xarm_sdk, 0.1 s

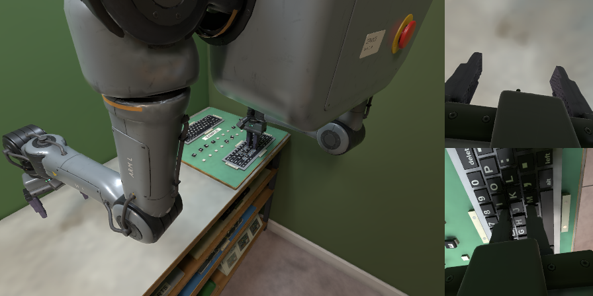R 353 -295 36, 0 0 -100, -97 -23 0, 22. L 433 409 104, 0 0 -100, 0 -100 0, 94. Base. Camera -187 342 606, 62 -53 -58, -65 -76 0
right.set_servo_cartesian([352.6, -295.4, 35.9, 179.9, 0.0, -76.6])
right.set_gripper_position(197)
left.set_servo_cartesian([433.3, 408.6, 103.7, 180.0, 0.0, 0.0])
left.set_gripper_position(850)
base.move(0.0, 0.0, 0.0)

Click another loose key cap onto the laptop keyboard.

right.set_servo_cartesian([354.4, -294.6, 38.9, 179.9, -0.1, -76.6])
left.set_servo_cartesian([433.3, 408.6, 104.1, 180.0, 0.0, 0.0])
base.move(-0.1, 0.1, 0.0)
